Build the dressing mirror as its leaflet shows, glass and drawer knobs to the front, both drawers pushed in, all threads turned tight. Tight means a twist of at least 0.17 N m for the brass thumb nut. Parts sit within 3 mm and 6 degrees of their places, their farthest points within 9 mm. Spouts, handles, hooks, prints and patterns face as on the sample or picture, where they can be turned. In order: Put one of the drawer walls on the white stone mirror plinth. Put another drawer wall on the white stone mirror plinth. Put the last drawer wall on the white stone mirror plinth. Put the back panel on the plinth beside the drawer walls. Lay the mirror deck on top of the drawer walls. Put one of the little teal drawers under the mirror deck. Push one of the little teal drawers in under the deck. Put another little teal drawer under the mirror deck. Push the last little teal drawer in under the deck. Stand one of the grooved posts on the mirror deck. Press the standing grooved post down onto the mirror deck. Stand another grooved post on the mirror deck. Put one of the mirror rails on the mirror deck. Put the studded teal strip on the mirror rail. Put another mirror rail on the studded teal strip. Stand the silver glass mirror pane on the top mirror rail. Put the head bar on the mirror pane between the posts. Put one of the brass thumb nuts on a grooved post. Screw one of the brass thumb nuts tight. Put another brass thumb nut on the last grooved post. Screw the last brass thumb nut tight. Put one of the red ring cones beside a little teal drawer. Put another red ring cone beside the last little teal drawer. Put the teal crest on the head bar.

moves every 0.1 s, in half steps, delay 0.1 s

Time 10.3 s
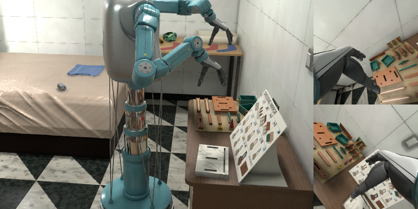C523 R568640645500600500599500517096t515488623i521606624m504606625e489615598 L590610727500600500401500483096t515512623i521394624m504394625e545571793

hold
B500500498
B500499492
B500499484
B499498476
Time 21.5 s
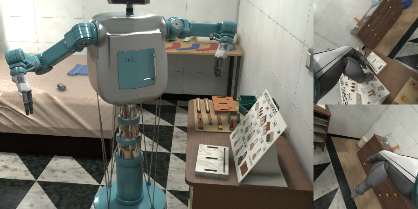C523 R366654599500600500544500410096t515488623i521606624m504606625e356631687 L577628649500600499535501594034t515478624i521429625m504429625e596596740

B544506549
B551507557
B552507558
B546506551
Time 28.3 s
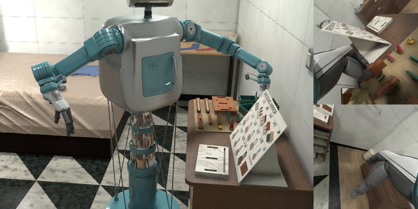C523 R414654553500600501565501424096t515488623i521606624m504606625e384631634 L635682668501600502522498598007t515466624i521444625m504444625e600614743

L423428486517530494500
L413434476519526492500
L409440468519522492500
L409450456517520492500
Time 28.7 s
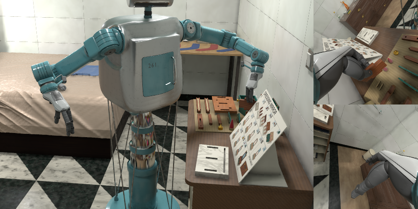C523 R414654553500600501565501424096t515488623i521606624m504606625e384630634 L619667665507599513543485589007t515466624i521444625m504444625e602607744

L409460448517516492500
L411468439515512493500
L413476431511508496500
L418486424507506496500
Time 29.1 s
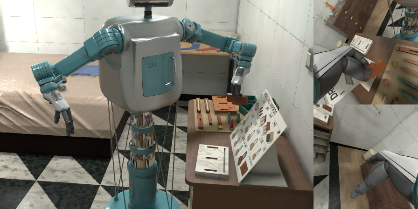C523 R414654553500600501565501424096t515488623i521606624m504606625e384630634 L600657655516596524552471581007t515466624i521444625m504444625e605615731

L423492418
L430500415
L436506412497498503500
L441512408495494505500
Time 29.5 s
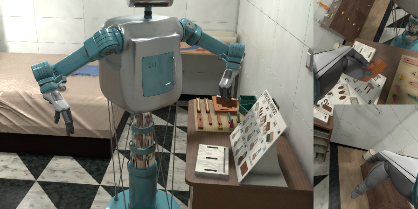C523 R414654553500600501565501424096t515488623i521606624m504606625e384630634 L583656635518595527553468578007t515466624i521444625m504444625e604626702

L447518405491492506500
L453522404489490506500
L457526403487488507500
L462530402485486507500
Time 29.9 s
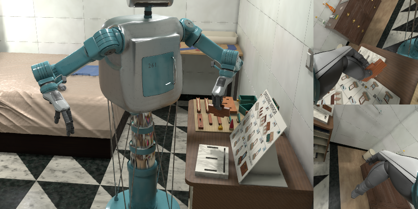C523 R414654553500600501565501424096t515488623i521606624m504606625e384630634 L573659618513596523550473583007t515466624i521444625m504444625e599630689

L468534400481484508500
L473538402481480508500
L475540403481480508500
L479542402483480506500
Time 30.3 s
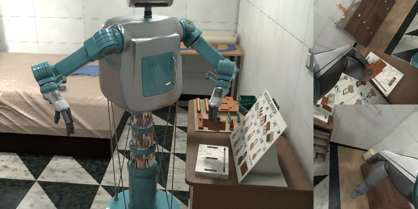C523 R414654553500600501565501424096t515488623i521606624m504606625e384630634 L565666596506599514541485590007t515466624i521444625m504444625e591634677

L483546403483478506500
L488550404484478503500
L490554408488482503500
L496554425492486502500
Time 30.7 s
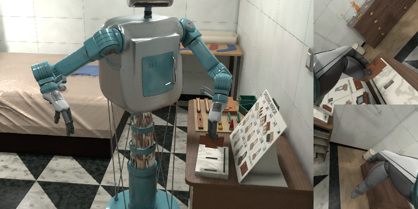C523 R414654553500600501565501424096t515488623i521606624m504606625e384630634 L561675575500600504527496596007t515466624i521444625m504444625e580637666

L499552447494490499500
L502544473496494499500
L504534491
L504520501
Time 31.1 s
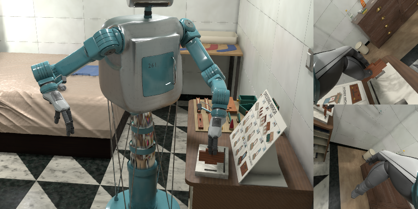C523 R414654553500600501565501424096t515488623i521606624m504606625e384630634 L560686563500600500519500598007t515466624i521444625m504444625e571636657

hold
hold
hold
hold
L500510498500502502500e503492495
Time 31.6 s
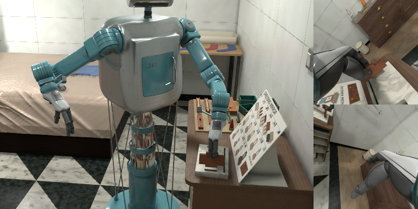C523 R414654553500600501565501424096t515488623i521606624m504606625e384631634 L560688563500600500519500598007t515466624i521444625m504444625e571636658

L500518498502504502500e502488491
L500520498502504502500e500490492
L500518498e499494494
L500514500500502500500e501494496
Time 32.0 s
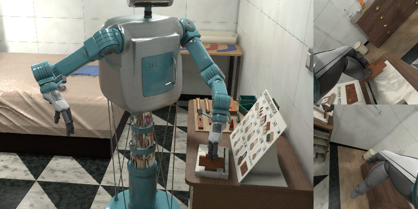C523 R414654553500600501565501424096t515488623i521606624m504606625e384630634 L560691563499600501521499598007t515466624i521444625m504444625e571635656

L500510502e503496497
L500508502
hold
hold
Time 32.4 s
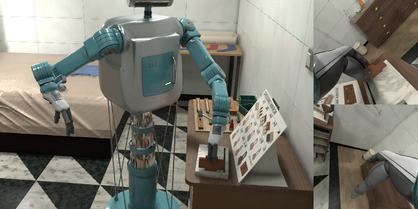C523 R414654553500600501565500424096t515488623i521606624m504606625e384630634 L560693562499600501522500597007t515466624i521444625m504444625e571634656

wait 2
Lt501480493i499515494m501508497
L500508502502500500500t503468485i499523489m501512494
L501516504504500501500t504463482i499525487m501513494
L503522505t504463481i499525487e499496494
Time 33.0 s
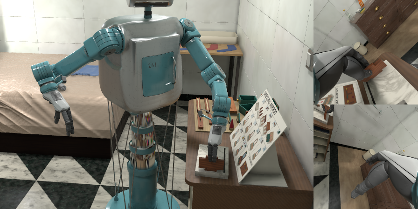C523 R414654553500600501565500424096t515488623i521606624m504606625e384630634 L560693562499600501522500597006t515466624i520445625m504445625e571633656

L504526507504500501500e499496496
L504532507e497498497
L502534508e495500497
L502534510504500499500e495502497
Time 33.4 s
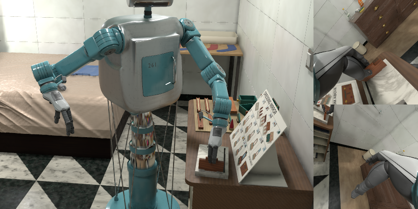C523 R414654553500600501565500424096t515488623i521606624m504606625e384630634 L560695562498600502523499597005t515465624i521445625m505445625e571632654

hold
hold
hold
hold
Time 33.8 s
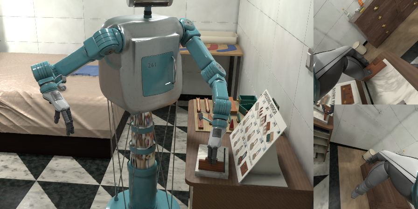C523 R414654553500600501565500424096t515488623i521606624m504606625e384630634 L560696562498600502523499597005t515465624i521445625m505445625e571631654

hold
L501514506502500500500t502480493i499513495m499507497
L500498500t500499500i500501500m500501500e511492502
L500496500500500500500t500501500i500499500m500499500e512488499
L500494500t500501500i500499500m501499500e508492500
L500484500t500501499i500498499m501498499
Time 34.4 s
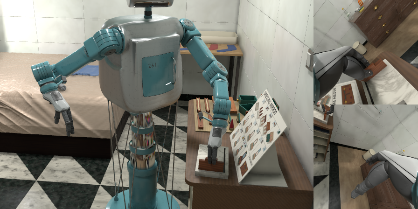C523 R414654553500600501565501424096t515488623i521606624m504606625e384631634 L560695562498600502523498597009t516468624i521444626m505444626e573630654

L500470500t500502499i500498499m500497499
L503456503t500507500i500490500m500491500
L504450507500498500500t500511500i500487500m499487500
L504458511t500508500
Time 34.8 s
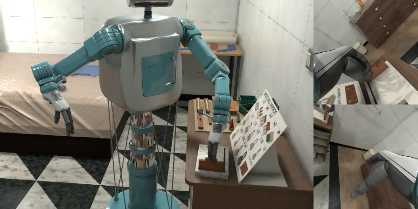C523 R414654553500600501565501424096t515488623i521606624m504606625e384630634 L560689562498600502523499597016t515471624i522439625m506439625e576629655

L504472511t500504500i500495500
L502488508m499498500
hold
hold
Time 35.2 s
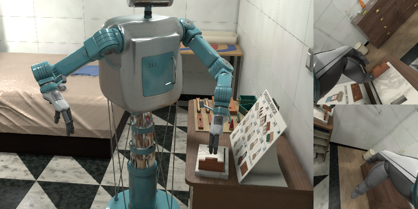C523 R414654553500600501565501424096t515488623i521606624m504606625e384630634 L560683564498600501522499598034t515478624i522429625m505429625e580627658

Lt500499500
hold
Le490512500
Le478526503
Le472532502
L500500498e470532502
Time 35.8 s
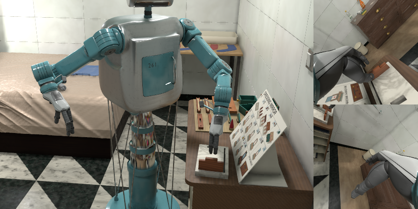C523 R414654553500600501565501424096t515488623i521606624m504606625e384630634 L560683565498600501522499598034t515478624i522429625m504429625e578630658

Le467530501
L500500500e463526500
Le471518500
hold
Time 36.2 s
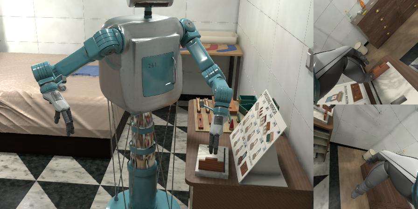C523 R414654553500600501565501424096t515488623i521606624m504606625e384630634 L560683564498600502522499598034t515478624i522429625m504429625e570637658

L500502500
hold
hold
L504490511
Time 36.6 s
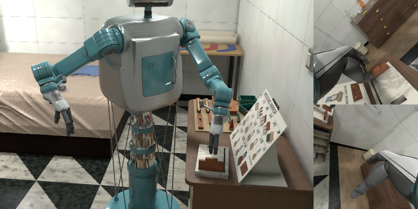C523 R414654553500600501565501424096t515488623i521606624m504606625e384630634 L561683564498600501522499598034t515478624i522429625m504429625e570637658

L512478528
L524464552500498500500
L532458573
L539460588500496500500
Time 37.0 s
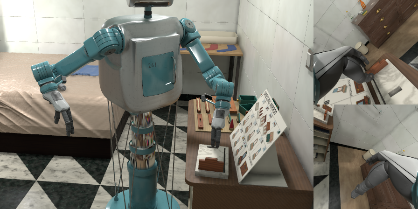C523 R414654553500600501565501424096t515488623i521606624m504606625e384630634 L564677572499600501521499598034t515478624i522429625m504429625e574640664

L543466595
L544472599502498502500
L544476601502498502500
L546480600502496500500
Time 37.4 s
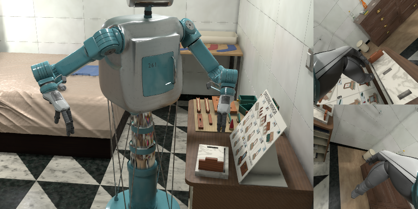C523 R414654553500600501565500424096t515488623i521606624m504606625e384630634 L574670595499600501519499598034t515478624i522429625m504429625e586644686

L546482600
L546484600500498500500
L548488600500498502500
L550490598
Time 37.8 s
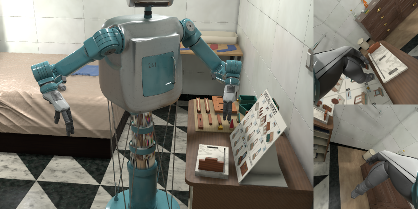C523 R414654553500600501565500424096t515488623i521606624m504606625e384630634 L584666616499600500516500599034t515478624i522429625m504429625e592642707

L552490597502496500500
L554492597
L557496594
L561498591500498500500e501454598
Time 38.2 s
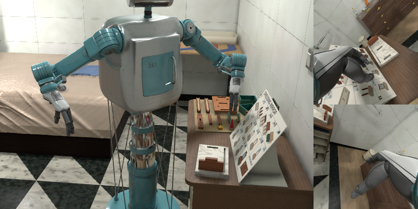C523 R414654553500600501565500424096t515488623i521606624m504606625e384630634 L595664637499600501515499599034t515478624i522429625m504429625e595634729

L563502591500496500500
L565506590
L568508588502496500500
L573512582e486458556
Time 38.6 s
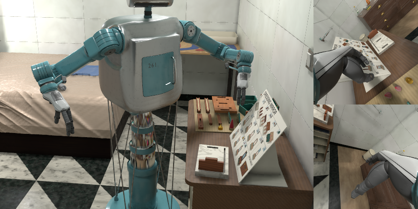C523 R414654553500600501565500424096t515488623i521606624m504606625e384631634 L607665654499600500513500599034t515478624i522429625m504429625e594626744

L574518578500498500500
L577526573500498500500
L581532571502496498500
L581542562
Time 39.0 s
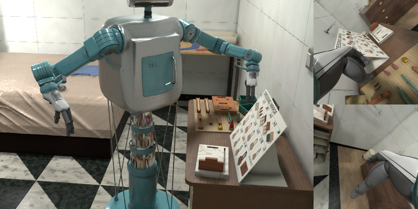C523 R414654553500600501565500424096t515488623i521606624m504606625e384630634 L623669670499600500511500599034t515478624i522429625m504429625e590620753

L575552553502498500500
L559562538500498500500
L542564526
L523554511502498498500
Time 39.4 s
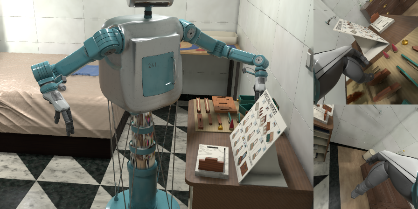C523 R414654553500600501565501424096t515488623i521606624m504606625e384630634 L637681681499600500509500600034t515478624i522429625m504429625e590623751

L507536503
L500518500
hold
hold
